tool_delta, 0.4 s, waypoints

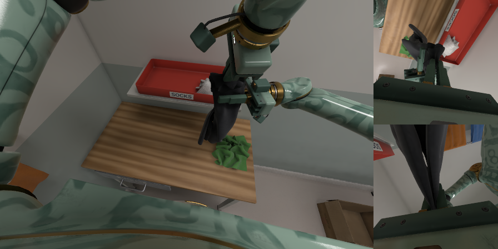R 98 277 291, -100 0 -8, 8 -2 -100, 6. L 98 203 292, -3 90 43, -5 -43 90, 5. Base. Head 11 54. Camera 1554, 0 81 58, 100 0 0

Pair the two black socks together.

R500501500500501500496 L500500499501499501502 B500500500
